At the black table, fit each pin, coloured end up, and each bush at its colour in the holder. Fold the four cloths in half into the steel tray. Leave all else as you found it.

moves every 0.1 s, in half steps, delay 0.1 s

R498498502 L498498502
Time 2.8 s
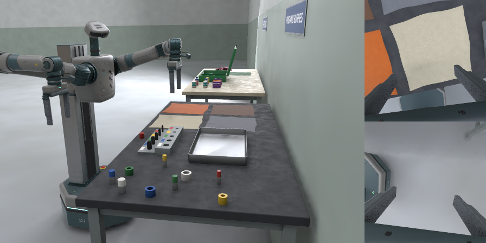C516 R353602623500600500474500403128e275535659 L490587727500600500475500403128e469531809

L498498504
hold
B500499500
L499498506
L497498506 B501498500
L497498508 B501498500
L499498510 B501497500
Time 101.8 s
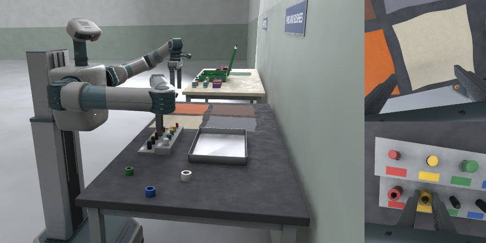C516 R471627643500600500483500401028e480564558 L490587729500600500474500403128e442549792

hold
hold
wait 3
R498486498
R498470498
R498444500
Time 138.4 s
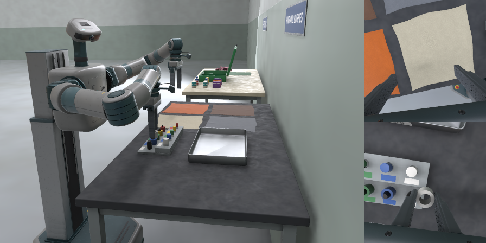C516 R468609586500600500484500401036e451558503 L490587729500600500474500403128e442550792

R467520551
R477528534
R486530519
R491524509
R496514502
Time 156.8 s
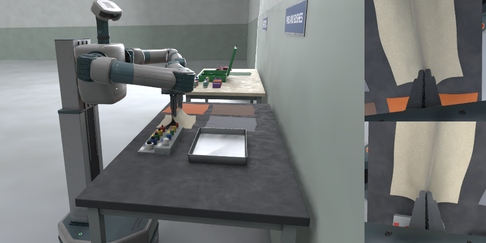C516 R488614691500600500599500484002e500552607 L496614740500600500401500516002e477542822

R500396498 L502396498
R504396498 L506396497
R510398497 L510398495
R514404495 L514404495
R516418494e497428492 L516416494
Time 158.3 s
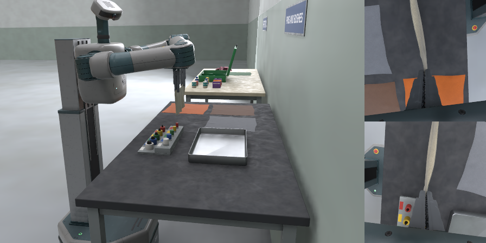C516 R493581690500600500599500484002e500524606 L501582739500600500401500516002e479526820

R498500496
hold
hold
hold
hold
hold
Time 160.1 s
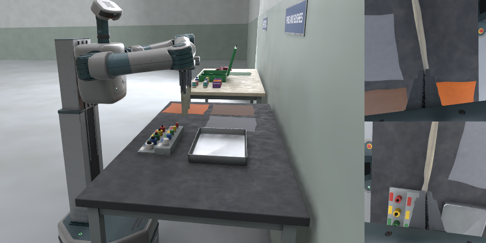C516 R503582677502600500599498484002e499526595 L511581727502600500401502516002e489525810

R575498402497500494500 L575498402499500492500
R575498400497500494500 L577498402e564490409
R575498400497500492500 L577498402497500492500
R575498400 L577496402497500492500
R575498398499500492500 L575498400
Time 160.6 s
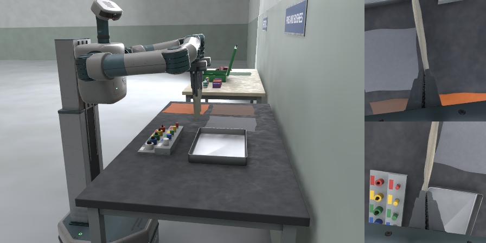C516 R518582658506600499599494484002e494527579 L527581708505600499401505516002e503523792

R572498397 L573498399499500492500
R568500395499502492500e468504435 L568500395499500492500
R564502391497502492500 L564502393499500492500
R558504390 L560504390499500492500
R554504388497500494500 L556504388499502492500
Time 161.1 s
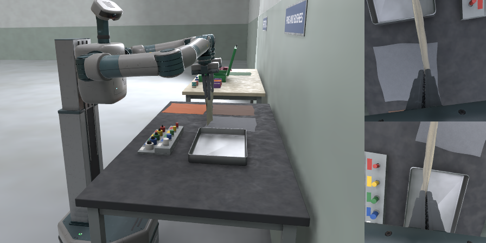C516 R533582638510600499598490484002e488529565 L541582687509600499402509516002e513522772

R549506387497500494500 L551506387497502492500e527498387
R545508385499500492500 L547508385497500492500
R543508383499500492500 L545508385497500492500
R541508382499500492500 L543508383499500492500
R541510382497500494500e461506451 L541508384499500492500
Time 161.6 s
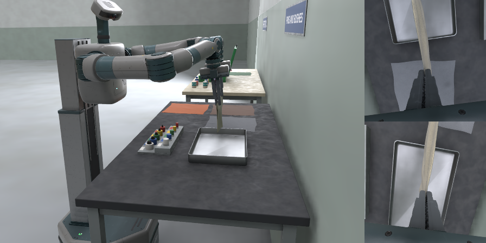C516 R543584615514599499598486484002e480531553 L551584665513599498402513516002e519522750

R539510386497500494500e466504459 L541508386499500492500
R538508390497500494500 L540508390497500492500
R536506396497502494500 L538508396497500492500
R533506402497502494500 L535506404497500492500
R530506413497500494500 L530506415
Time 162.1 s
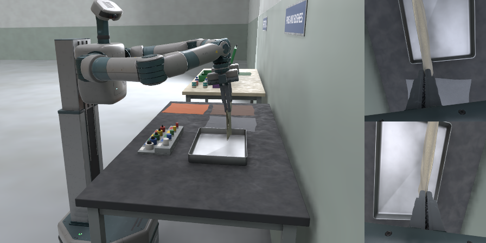C516 R551586593517599498597483484002e473532544 L560586642516599498403516516002e519524726

R527504421 L529504423499500494500
R524504433499500494500 L524504433499500494500e482506413
R521502442 L521502444e481504424
R516502452 L518502454e482504435
R512500463 L515500464498500496500
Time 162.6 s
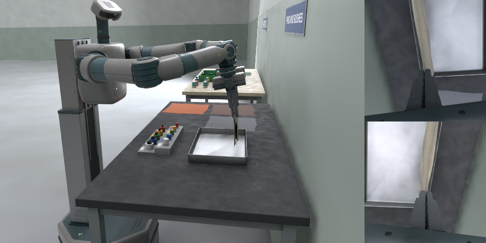C516 R557587578520598497597480484002e469534540 L565587627519598497403519516002e516525708

R509500473498500498500 L510502475
R506500481 L506500483
hold
hold
L498498500
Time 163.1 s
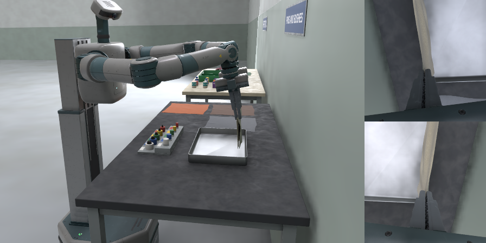C516 R558588573520598497596479484002e468534539 L567587622520598497403520516002e515526701

hold
hold
hold
hold
R498496504 L498498504
R499496506 L497498506
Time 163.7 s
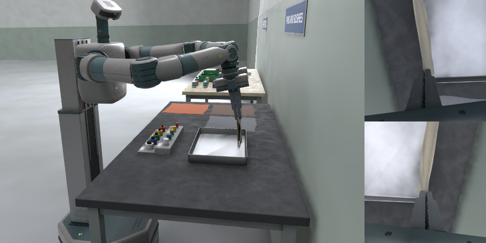C516 R558588572520598497596479484002e468534539 L567588622520598496403521516002e514526701

hold
hold
L498496504
L498496504
hold
hold
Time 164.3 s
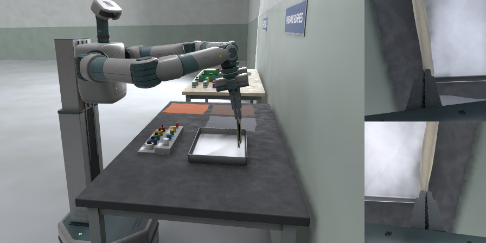C516 R559588573520598497596479484002e468534539 L567587622520598496403521516002e515526701

hold
R498502502500500498500 L498504504500502498500
R500510502500502496500 L498514504500502496500
R500524502497502494500 L498526504499502492500
R498534502497502492500 L498538504499500490500
R492546505497500488500 L492546505499500488500
R482550506499500486500 L482552506497500488500
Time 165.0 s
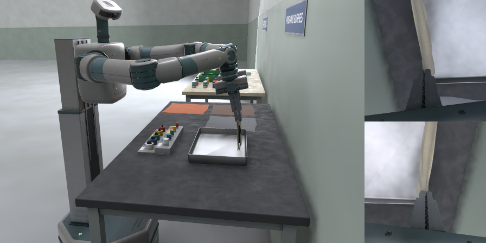C516 R559591573523597496596477483002e467536538 L567591623523597496404524517002e515528703

R471552507499498486500 L471550507497500486500e511526527
R461546508499498486500 L461548510497500486500e511520529
R455542510497500486500 L453542511497500486500e509514529
R451538511497500486500 L449540513497500488500
R449538511497500488500 L449538513499500488500
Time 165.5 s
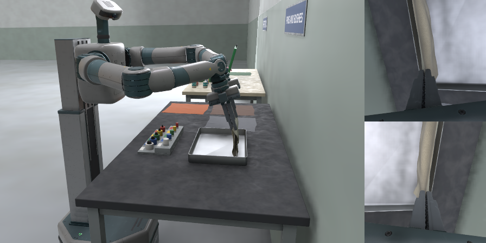C516 R554601574532595495593467484002e460542532 L562601623532594494407533516002e517532709

R449538511499500488500 L449540511499500488500
R449540511499500488500 L451540511499500488500
R451542511499500486500e459520476 L451542511497500486500
R451542511497500486500e460524478 L451542511497500486500
R453542511497500486500e462522480 L451544513497500486500
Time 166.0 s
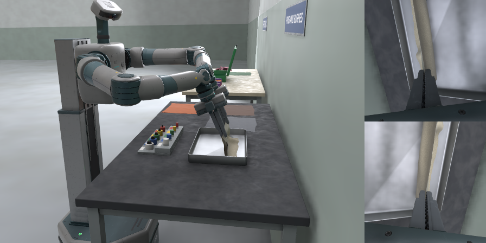C516 R544609576540591493590459484002e451547526 L553609625541591493410541516002e519535714

R453542511497500486500 L453544511499500488500
R453544511499500486500 L455544510499500488500
R453542511499500486500 L455542510499500486500
R453542511499500488500 L453542511499500486500
R457538508497500488500 L455540510497500488500
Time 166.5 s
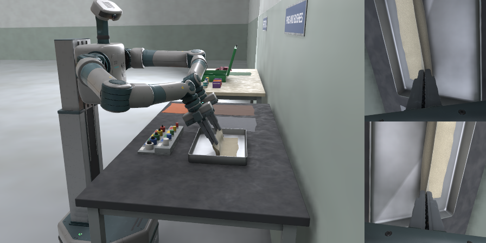C516 R535618577549587492585450485002e443552522 L544618627549587492414550515002e519540715

R461534508497500488500 L461534510497500490500
R467528507497500490500 L467528509499500490500
R471522507499500492500 L471522507499500492500e497514490
R478516506 L478516506
R484512504500500496500 L484510506500500496500
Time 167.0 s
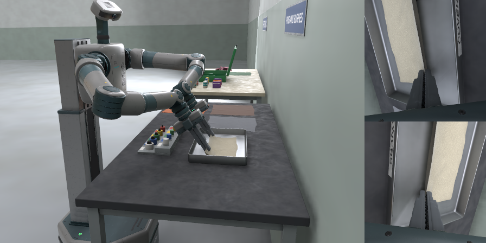C516 R528625579555583491581444486002e437557520 L536625628555583491418556514002e518545714

L490506503
R494500503
R496498502
hold
hold
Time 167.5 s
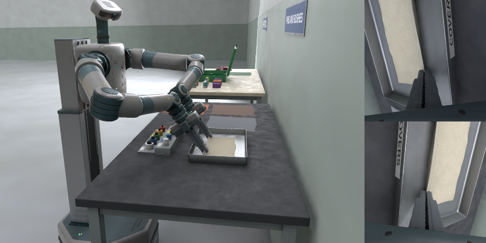C516 R526627579557582491581443486002e435558520 L534627628557582490419557514002e518546713

hold
R498496502498500500516 L498496504498500498516
L498494504498498498500
R496494502
R494494503 L494494503
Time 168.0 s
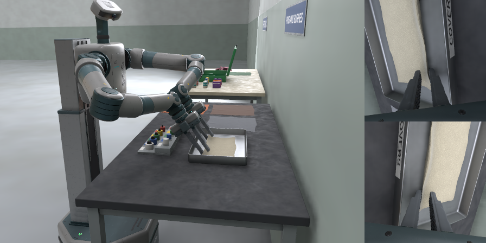C516 R526627579557582490581443486018e436558520 L534627629557582490420558514018e518546713

R488492503 L488492503500500500500
R484490504 L482490504
R478486506 L478486504
R476480506 L476480506
R473470507 L473468507
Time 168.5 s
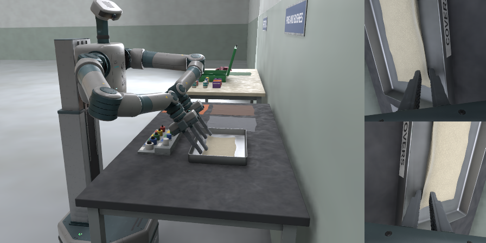C516 R523625579557582490581442486018e435558519 L532626629557582490420558514018e518545713

R473458507 L473458507
R475448506 L475448506
R480444506 L478446506
R486458503 L486458505
R492474503 L492474503
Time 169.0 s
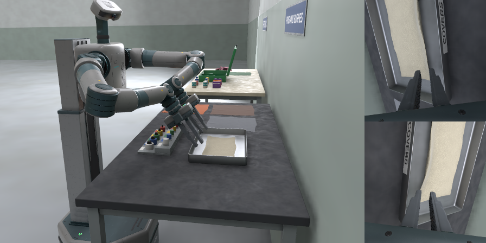C516 R519617580557582490581442486018e432554518 L527617630557581490420558514018e518541713

hold
hold
hold
R505494514500498502504 L505494512500500502504
R512490525500498504508 L512490521501500506508
R524484546503500508500 L526484542503500510500
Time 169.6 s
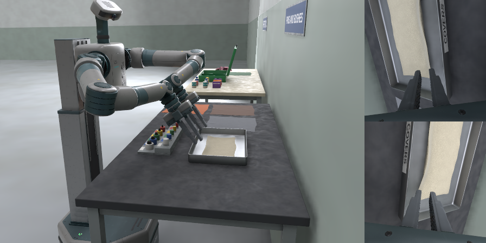C516 R518615580556582490581443486018e432553518 L527615630557582490419558514023e519539713

R536478563503500512512 L536480559503502514504
R546474584504502518500e614486557 L550474582504502518500e509468598
R554472599504502522505 L558474599504502520505e509466616
R557474611504502524500 L563476610504502522500
R557480617504502524504 L561482615504502524504
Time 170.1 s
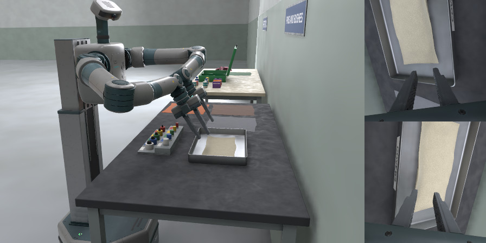C516 R526612593549587492586450485035e449551526 L534611642549587492415550516035e521534728

R556488621504502524500 L559488617504502524500
R552494622504502522504 L558494619504502524504
R550500624504502522500 L556500621504502524500
R550502624504502522504 L554502623504502524504e482498602
R550502624504502524500 L554504623504502524500
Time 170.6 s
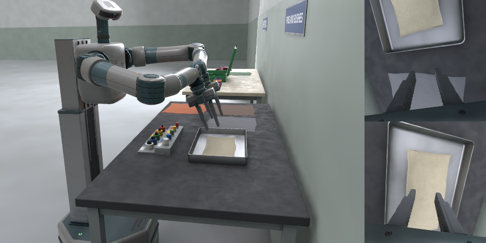C516 R537610616534594494592466482043e473550545 L547610665534594494408534518043e519532752

R550502624506502524505 L554504623504502524505
R548502624506502522500 L554504621504502524500
R548504622506502522504e571496636 L554504621504502524504
R548504622504502522500 L554504619506502522500
R550504622504502522500 L554504621506502522500
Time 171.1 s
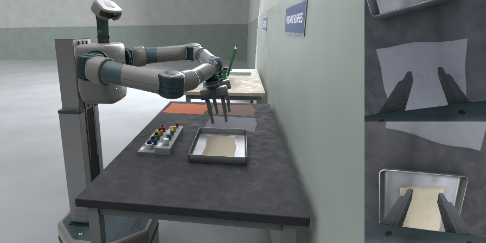C516 R547611640517598497596482480056e490550571 L558611689517598496404518521056e515532770

R550504622504502522500 L554504621506502522500e487506533
R548504620504504520500 L554504619504502522500e492504521
R545510614504502516500 L549510614504502518500
R542520604503502510500 L544518602
R536534585 L536534585
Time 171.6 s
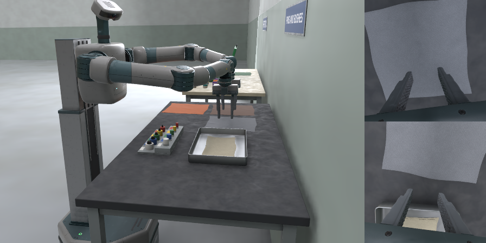C516 R557612665502600499598498478056e500549601 L569613713502600499403502522056e512534778

R526550566 L526550566
R518560542e497526573 L518558542
R510562523e495528549 L510560525
R505556510e495526531 L505554512
R500546502 L501546506
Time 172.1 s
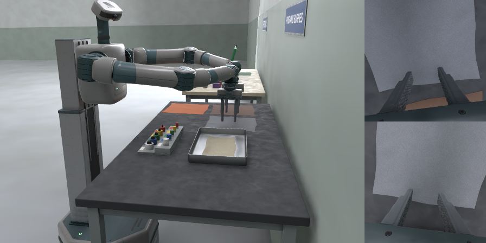C516 R563622678499600500597501478056e501553620 L575622726500600500403500523056e511539781

R498536500 L498534500500500500500
R498524500 L498524500
hold
hold
L498500498
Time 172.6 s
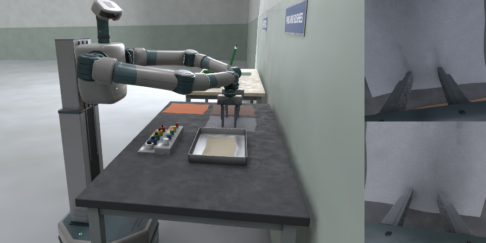C516 R564629679500600500597500478056e500556622 L575629727500600500403500523056e511543780

hold
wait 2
R496498496
R495498494 L497496494
hold
R495498494
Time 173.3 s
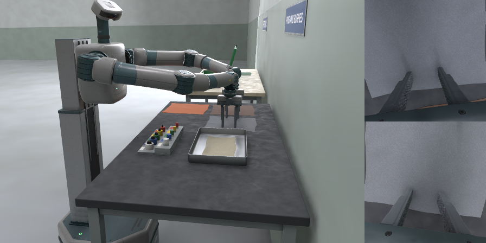C516 R564630678500600500597500478056e500557621 L575630727500600500403500523056e511543780

hold
hold
hold
R498500498 L498500498
R498506498 L498506498
R498510498 L498510498
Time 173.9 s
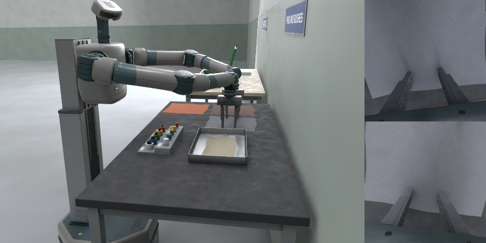C516 R563630678500600500597500478056e500557621 L575630726500600500403500523056e511543780

R496512498 L498512498
R496510498 L498510498
L496510498
L496508498
R496506498 L496506498
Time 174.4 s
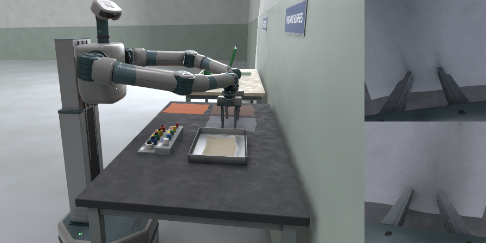C516 R563631678500600500597500478056e500558621 L575631726500600500403500523056e511544780

R496504498500500500493 L496506498500500500492
hold
R498504498
hold
R498504498500500500492 L498504500500500500493
hold
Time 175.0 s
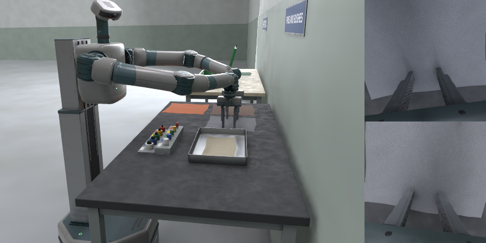C516 R563631678500600500597500478050e500558621 L575631726500600500403500523049e511544780

hold
hold
R498502498500500500492 L498504498500500500491
hold
R498504498
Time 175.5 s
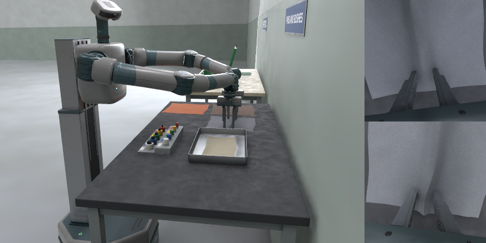C516 R563631678500600500597500478036e500558621 L575631726500600500403500523035e511544780

L498506498
R498504498500500500492 L498504498500500500493
hold
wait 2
R498502498500500500492 L498506500500500500492
hold
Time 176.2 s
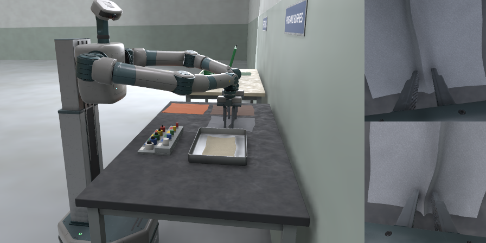C516 R563631678500600500597500478029e500558621 L575631726500600500403500523029e511544780

R498504498
L496504500
R498504498500500500492 L496504500500500500492
hold
hold
L498506500
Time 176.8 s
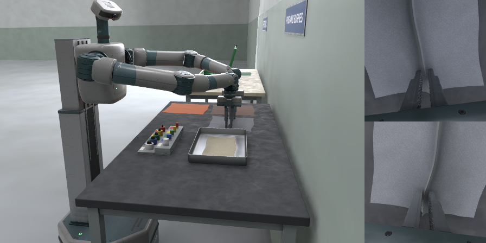C516 R563631678500600500597500478014e500558622 L575631726500600500403500523014e511544780

R498504498500500500493 L498506500500500500493
R498504498500500500493 L498506500500500500493
R498502498500500500495 L496504500
R498504498
hold
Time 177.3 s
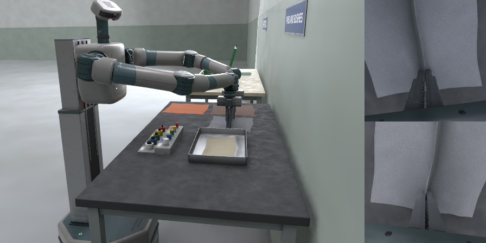C516 R563631678500600499597500478002e500558622 L575631726500600500403500523005e511544780

L496506500
hold
hold
hold
hold
hold
hold
hold
R498502498
L496504500
R498504498
L496506500
hold
hold
hold
L496504500
hold
L496506500
hold
R498502498
hold
R498504498
hold
L496504500
hold
hold
L496506500
hold
hold
R498502498
hold
R498504498
hold
L496504500
hold
hold
L496506500
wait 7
R498502498
hold
R498504498 L496504500
hold
hold
R498498498502502500500 L496498500502502502500
R498490498502504500500 L496490500
R498474498 L496476498502502502495
R498458498 L498460498
R496440498 L498440498
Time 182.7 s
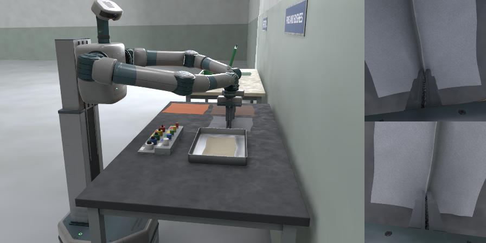C516 R563630678500600500597500476002e500557621 L575630727499600500403499523002e511544780

R496428498 L498426498
R496412496 L498412498
R498400496 L498400498e500452498
R496390496e506438503 L498390498e500448498
R496382498e505432510 L498382498e499442494
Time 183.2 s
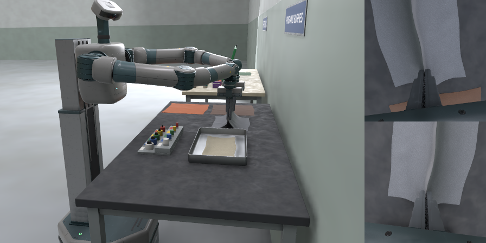C516 R563616678500600500597500476002e501550619 L575616726500600500403500524002e511537781

R496380496e503428508 L496380496e499444492
R495382490500500498500 L495380490500500500500e501448488
R495388470 L495388472500500498500e502450480
R495400448500498496500 L493400448500498496500e507452467
R492426420499498494500 L491426423499498494500
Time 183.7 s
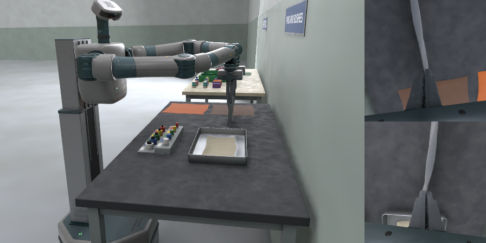C516 R563593677501600500597499476002e502536617 L575593725500600500403500524002e510526781

R492452400499498494500 L488452401499498494500
R491476386499498494500 L487476389499498494500
R491492380497498494500 L487492383499498494500
R491502380497498494500 L487500381499498492500e525494421
R489504381497498494500 L487504381497498492500
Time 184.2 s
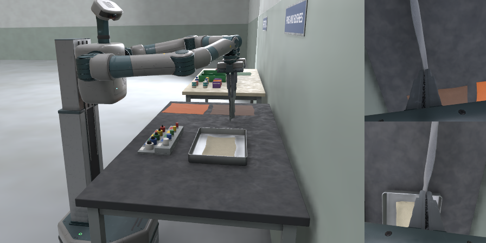C516 R562583658505600500597495478002e500533599 L574584707504600500403504522002e513520770

R489504381499498494500 L487504381497498492500
R488502379499498494500e468506401 L487502381497498494500
R490504378497498494500 L487502381497498494500
R490504378497498494500 L487504381499498492500
R491504380 L485504381499498492500
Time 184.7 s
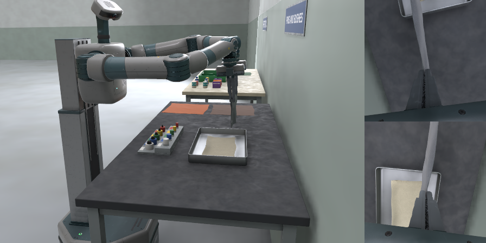C516 R561584634510600499597490479002e494535578 L572584683508600499403508521002e517519754

R491504380497498494500 L485504381499498492500e508504399
R491504380497498494500 L487502381497498492500e504502399
R489504381497496494500 L487502383497498492500e502504395
R489502381499498494500 L487502383497498492500e498504394
R489502383499498494500 L487504385497498494500e494506392
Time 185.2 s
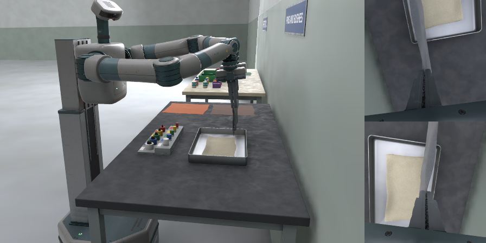C516 R560586610513599498597486481002e485537560 L569586659513599498403513519002e519519735

R491502388497498494500 L487504391497498494500
R492502396497498494500 L488504397497498494500
R493502408497498494500 L489502409497498494500
R492502418497498494500 L490502419497498494500
R493502428 L491500429499498494500
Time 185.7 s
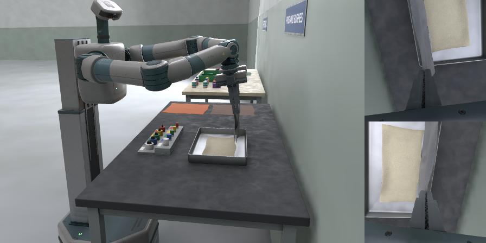C516 R559587588517598498597483482002e476538547 L567587637516599498403516518002e518520716

R494500438498498496500 L492502438
R495500450e478500478 L491500449500500496500
R496498458500500496500e482498482 L494500460498500496500
R497498470 L495498472
R496498480 L496498480
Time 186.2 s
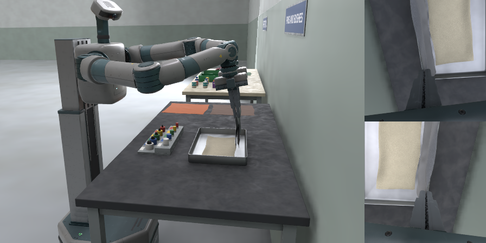C516 R558587576520598497597480483002e470538541 L566587625519598497403519517002e515522703

R497498490
hold
R498498500
hold
hold
